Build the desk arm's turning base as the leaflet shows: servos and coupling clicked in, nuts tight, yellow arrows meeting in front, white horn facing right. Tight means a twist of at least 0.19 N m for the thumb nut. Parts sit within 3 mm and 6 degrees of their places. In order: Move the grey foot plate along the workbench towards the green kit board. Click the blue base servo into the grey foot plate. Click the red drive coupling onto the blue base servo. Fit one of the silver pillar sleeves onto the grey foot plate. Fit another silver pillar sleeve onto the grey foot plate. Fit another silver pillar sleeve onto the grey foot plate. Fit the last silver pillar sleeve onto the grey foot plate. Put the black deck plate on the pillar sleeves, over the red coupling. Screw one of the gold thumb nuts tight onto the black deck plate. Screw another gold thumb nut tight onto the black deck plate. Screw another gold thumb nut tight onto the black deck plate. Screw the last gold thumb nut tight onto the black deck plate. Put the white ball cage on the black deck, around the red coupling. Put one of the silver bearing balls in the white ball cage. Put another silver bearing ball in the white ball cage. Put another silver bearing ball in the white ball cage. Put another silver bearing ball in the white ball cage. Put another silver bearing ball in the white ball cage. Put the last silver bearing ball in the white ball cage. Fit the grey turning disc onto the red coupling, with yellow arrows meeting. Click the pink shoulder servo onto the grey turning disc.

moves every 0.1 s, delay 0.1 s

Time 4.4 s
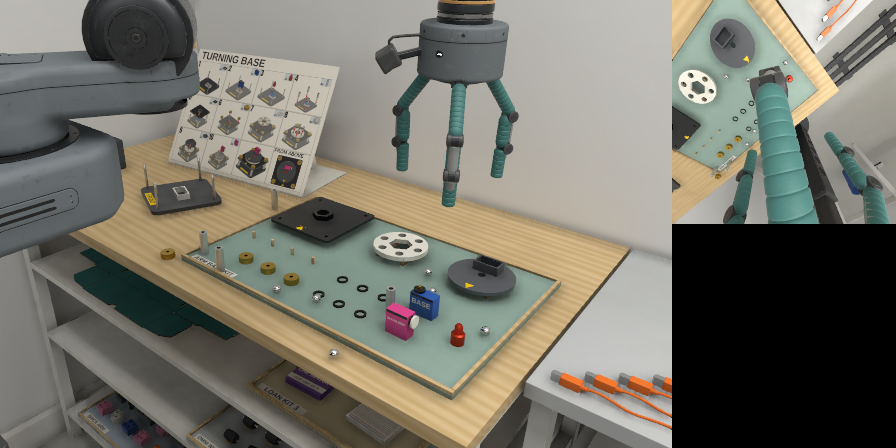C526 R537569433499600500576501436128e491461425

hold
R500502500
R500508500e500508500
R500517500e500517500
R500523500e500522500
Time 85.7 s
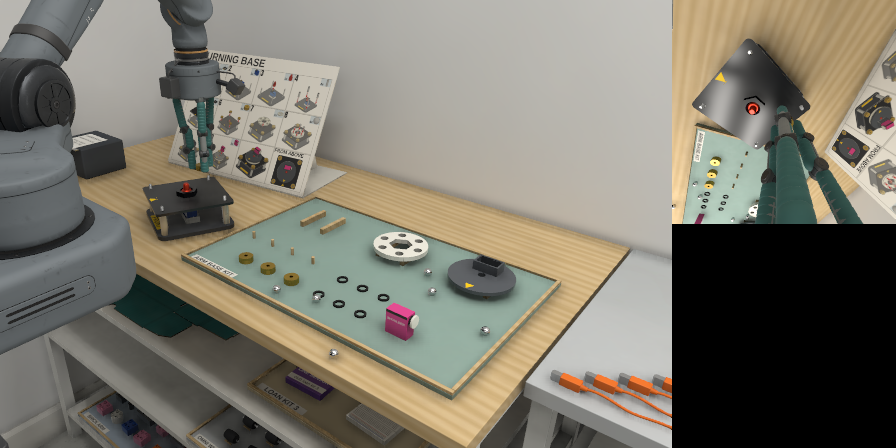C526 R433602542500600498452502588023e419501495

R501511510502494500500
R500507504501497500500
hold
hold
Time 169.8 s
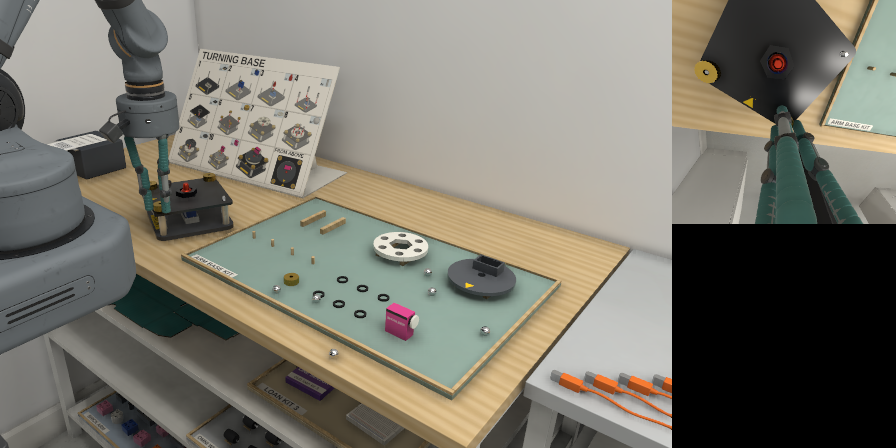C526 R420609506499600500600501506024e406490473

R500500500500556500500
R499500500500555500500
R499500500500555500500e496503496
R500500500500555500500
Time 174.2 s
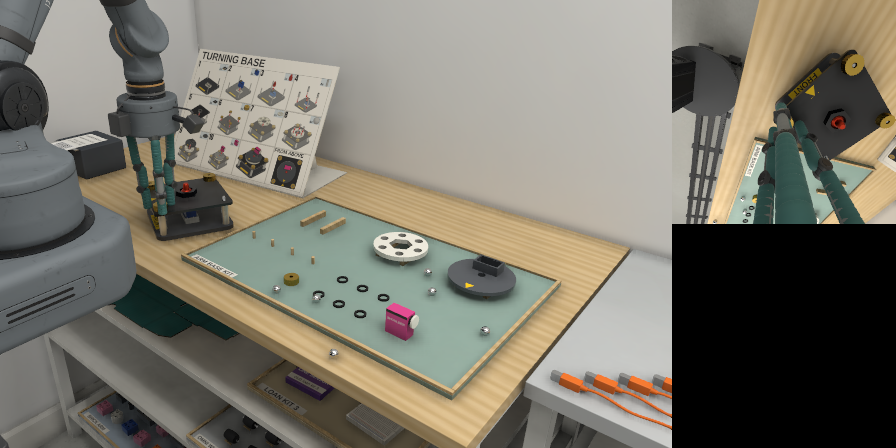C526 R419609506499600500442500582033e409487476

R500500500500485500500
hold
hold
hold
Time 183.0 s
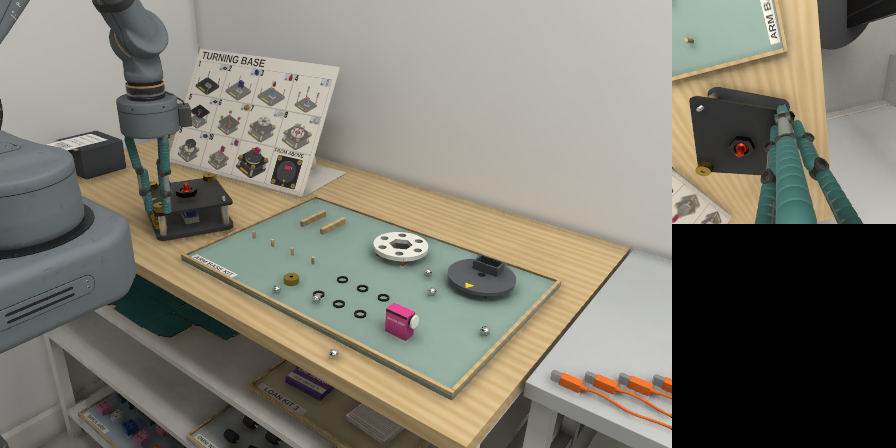C526 R419610506499600500462499407024e404492471

R500500500500556500500
R500500500500556500500
R500499500500556500500e496504494
R500499500500556500500
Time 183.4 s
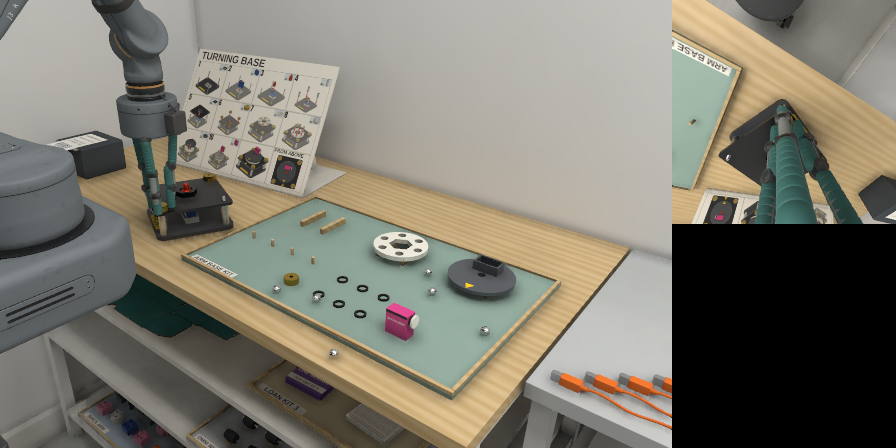C526 R419610506499600500406499466024e403494470

R500499500500549500510
R500500500500510500509
R500500500500468500500
R499500500500448500500
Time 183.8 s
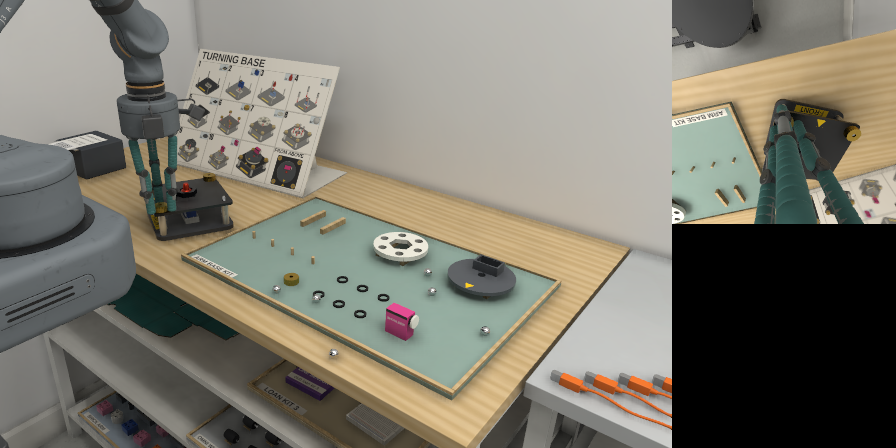C526 R420610506499600500400499503033e403494470

R499500500500444500500
R500501500500444500500
R500501500500444500500
R500500500500444500500e501498501
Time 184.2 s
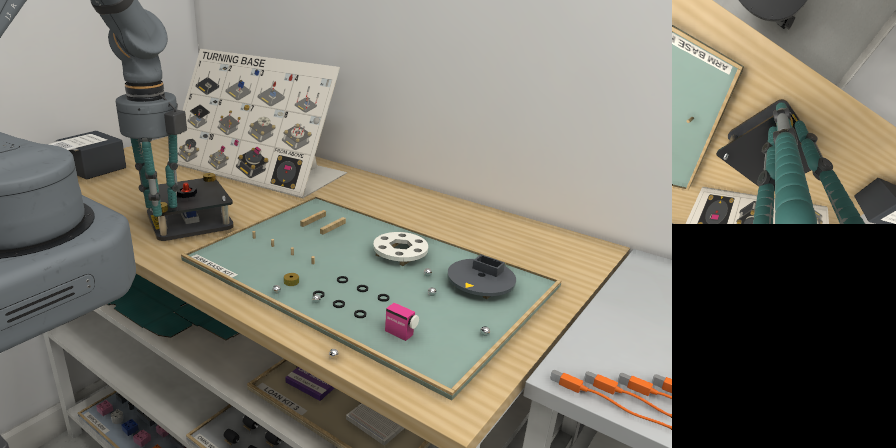C526 R419610506499600500430499428033e404493471

R501500500501444500500
R500500500500444500500
R500500500500444500500
R500501500500444500500e501501501
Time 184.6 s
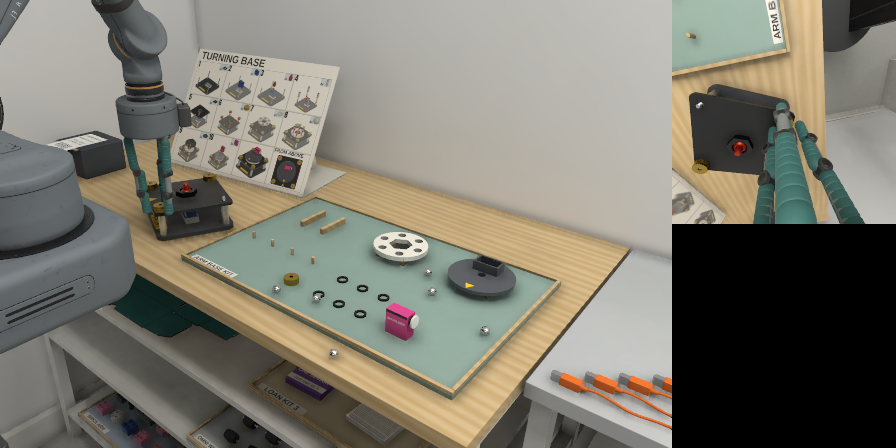C526 R419610506500600500507500400033e404491472

R500501500500444500500
R500500501500444500500
R500501501500444500500
R500500500500444500500
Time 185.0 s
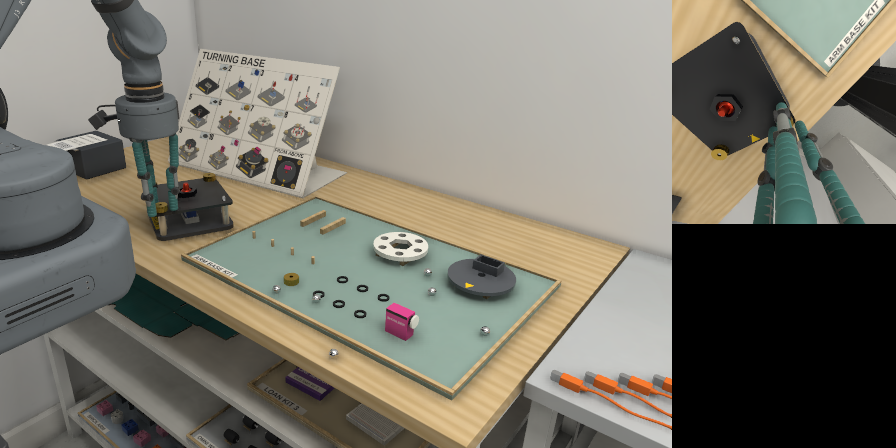C526 R419610506500600500578500438033e405491473

R500500499500445500500
R500501500499444500500
R500501501499444500500e501499502
R499501500500444500500
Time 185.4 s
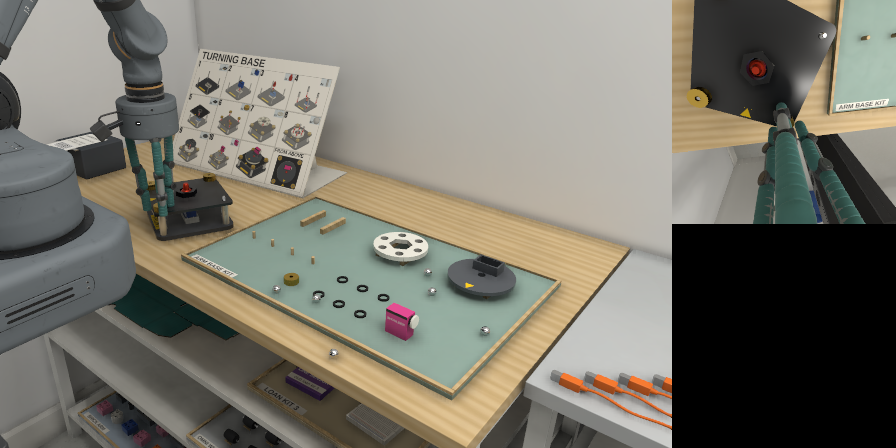C526 R420610506500600500599500516033e406490474

R498501499500444500500
R499501500500444500500
R500501502500444500500
R501501502500443500500
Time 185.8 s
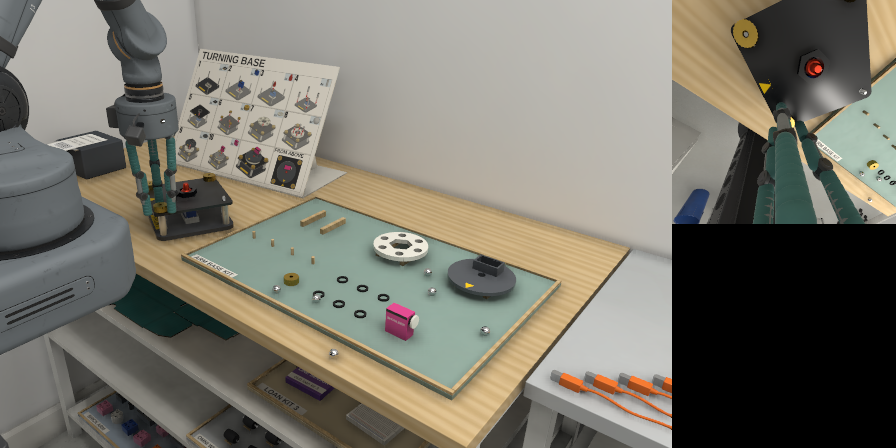C526 R419610506500600500555500584033e407489475

R500502501500443500500
R500502501500444501500e502500501
R499502498500448501486
R498502499500465500500
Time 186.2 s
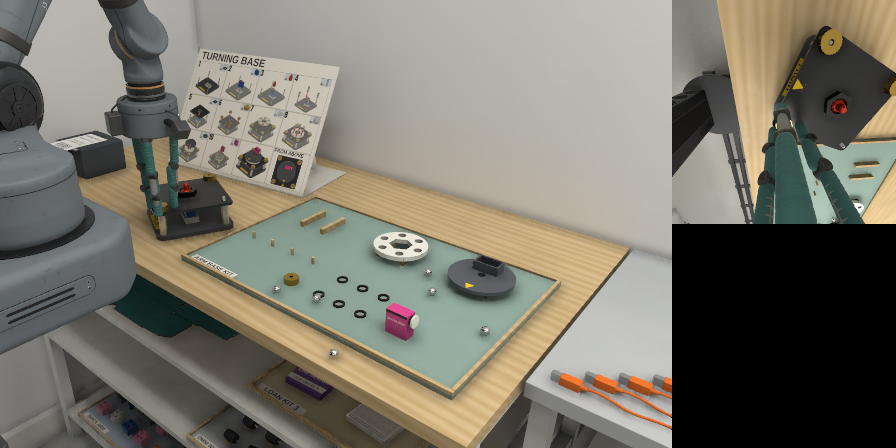C526 R420610506499600500475500597033e408488476

R498502501500484500500
hold
hold
hold
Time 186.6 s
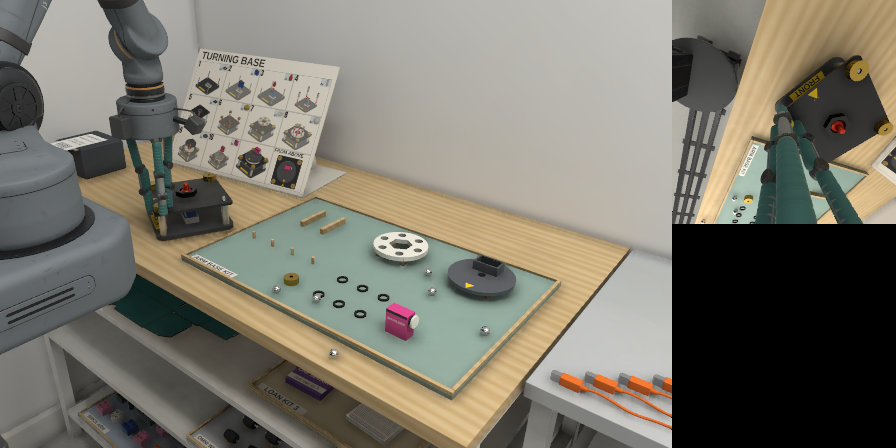C526 R420610506499600500453500588024e408488476

hold
R499501500500522500500
R499501500500544501500
R499501500500552501500
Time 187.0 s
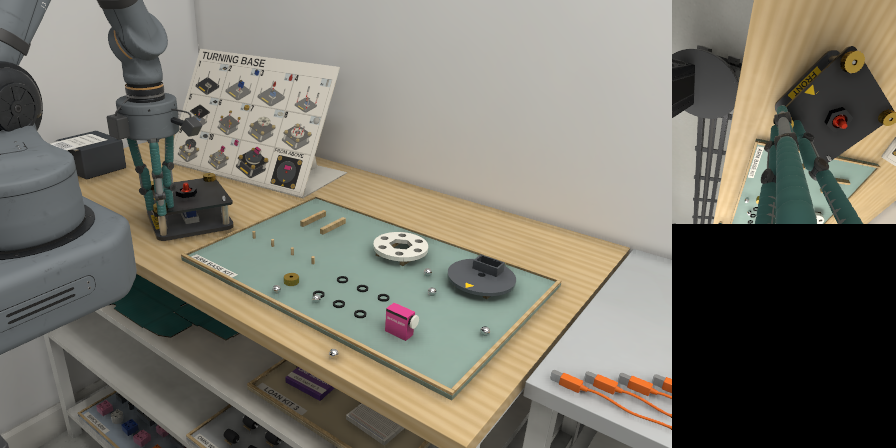C526 R420610506500600500482500598024e408488476

R499501500500553501500
R499501500500553501500
R499501500500554501500
R499501500500554501500
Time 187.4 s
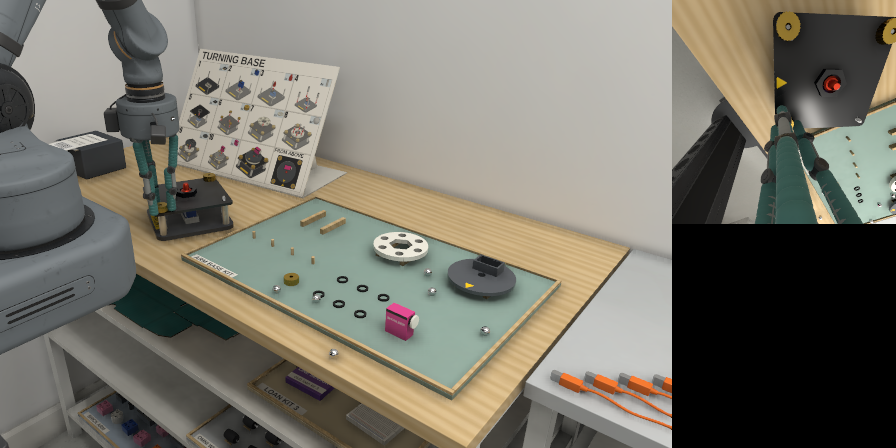C526 R420610506500600500556500583024e407489475

R499501500500553501500
R499501500500553501500
R499501500500553501500e497505497
R499501500500553501500
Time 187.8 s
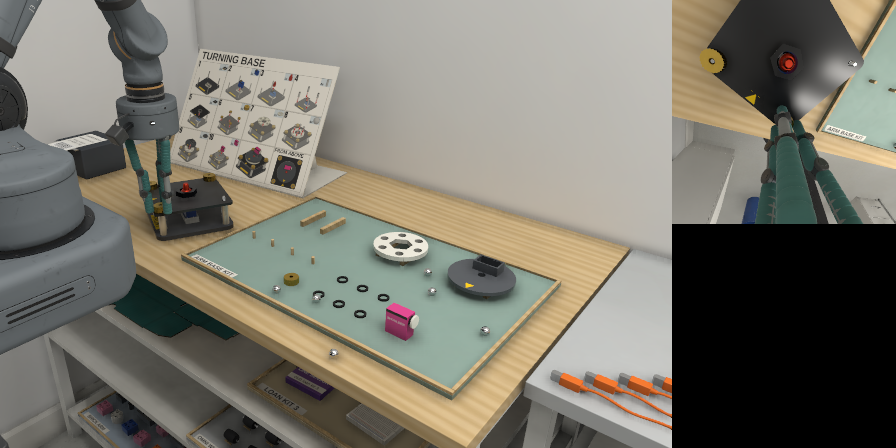C526 R420610506499600500598500521024e406490474

R499501500500553501500
R500501500500554501500
R500501500500554501500
R500502500500553500500
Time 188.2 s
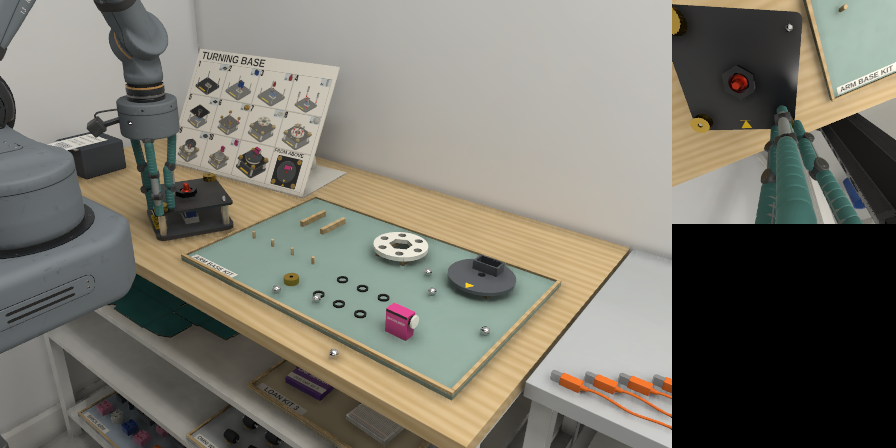C526 R420610506499600500584501446024e405491473

R499502500500553500500
R499502500500553501500
R500502500500553501500e499505497
R500502500500553501500
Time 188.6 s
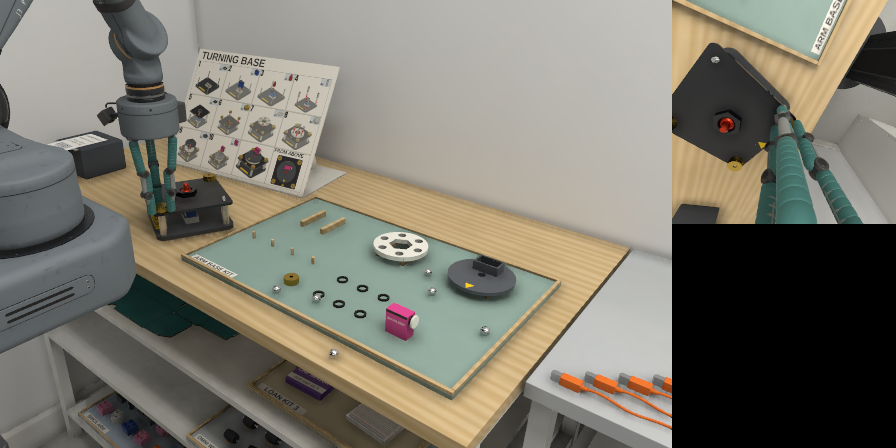C526 R420610506499600500522500403024e404492472

R499502500500553500500
R500502500500554500500
R500502500500555501500
R500502500500555501500
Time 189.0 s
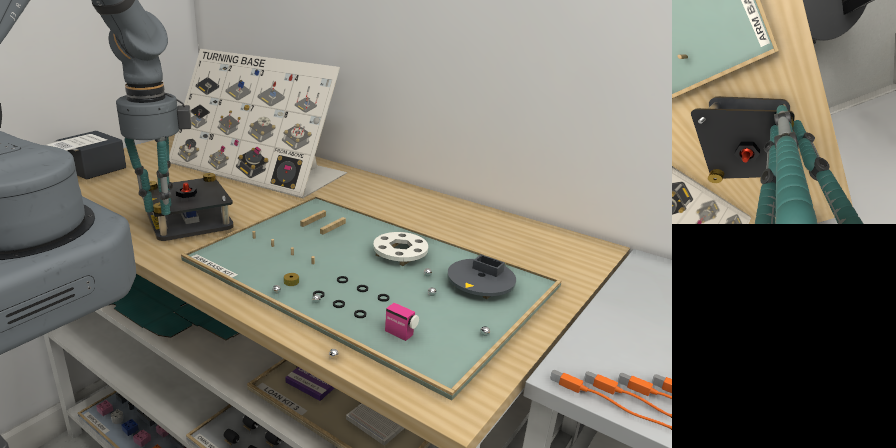C526 R420610506499600500449500414025e404493471

R499502499500553500490
R500502500499539500500
R500502500499526501500
R500502500500528500500e498503497
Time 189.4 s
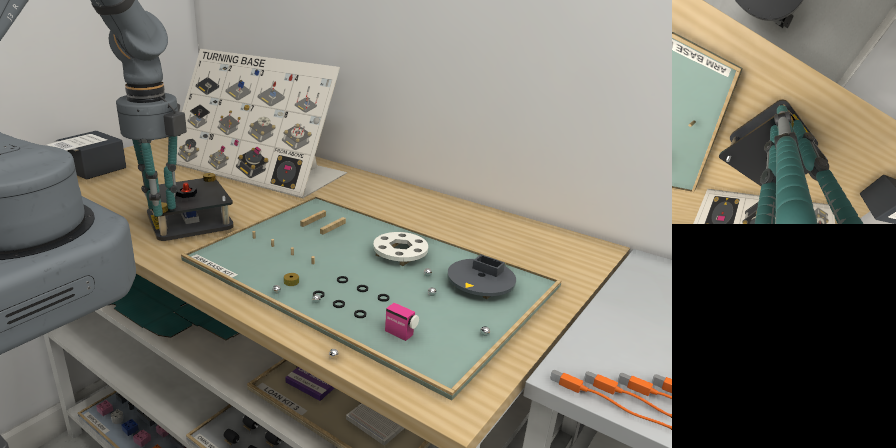C526 R419610506499600500411500455024e404493471

R500502500500535500500
R500502500499546501500
R500502500500550501500
R500502500500532500500
